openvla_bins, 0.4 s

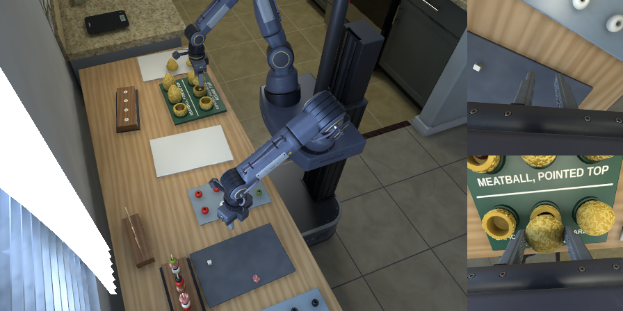R -153 -338 1667, 0 63 78, -36 -73 58, 55. L 5 219 1238, 0 62 78, 72 -54 43, 28. Base. Camera 1191, 0 -63 -78

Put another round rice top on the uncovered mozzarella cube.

128 128 128 128 128 128 125 157 188 91 127 131 131 66 128 128 128
